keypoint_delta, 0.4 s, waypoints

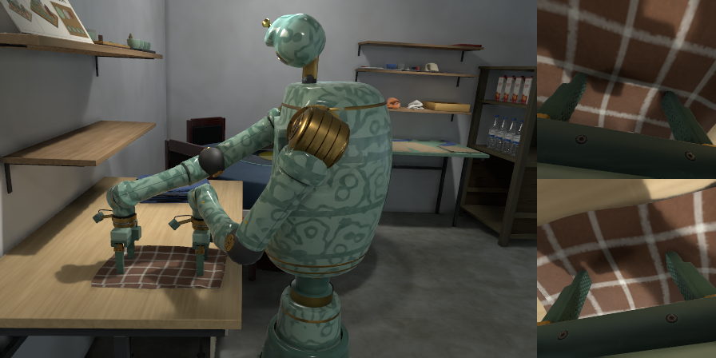R -402 583 1126, -1 100 -1, -3 1 100, 90. L -173 583 1137, -1 100 0, -3 0 100, 90. Base. Camera 1397, 1 26 97, 100 -5 0

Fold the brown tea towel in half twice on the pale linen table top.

R504501501498499498499502498 L504502500500501499500501499 B422499500
